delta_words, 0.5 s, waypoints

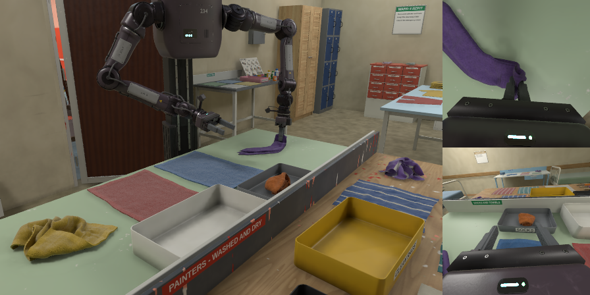R 22 364 1341, 83 27 -48, -50 0 -87, 80. L 319 523 1731, -7 99 -12, 47 14 87, 6. Base. Camera 562, 0 31 95, 100 0 0

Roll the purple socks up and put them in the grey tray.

R left 1 down 1 tipaway 0 L left 5 up 82 near 21 tipnear 8 ccw 1 tipleft 2 close 2 B500500500
